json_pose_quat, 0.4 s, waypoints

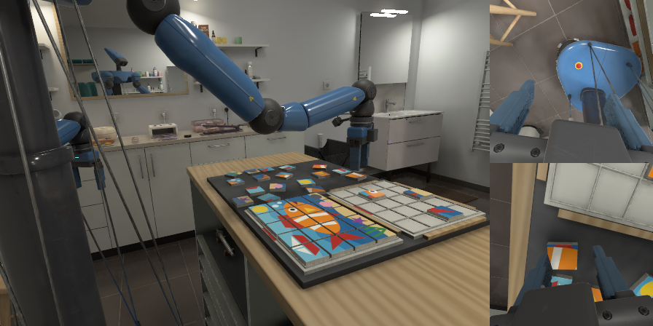R 384 -699 929, 0 0 -100, -87 49 0, 56. L 235 217 881, 0 0 -100, 0 -100 0, 94. Base. Camera -527 -567 1172, 94 25 -25, 25 -97 -6
{"right": {"position": [0.384, -0.699, 0.929], "rotation": [0.002, 0.505, -0.863, 0.000], "gripper": 0.056}, "left": {"position": [0.235, 0.217, 0.881], "rotation": [0.001, 1.000, -0.001, 0.000], "gripper": 0.094}, "base": [0.000, 0.000, 0.000]}

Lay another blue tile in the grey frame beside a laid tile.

{"right": {"position": [0.501, -0.595, 0.920], "rotation": [0.001, 0.651, -0.759, -0.002]}}
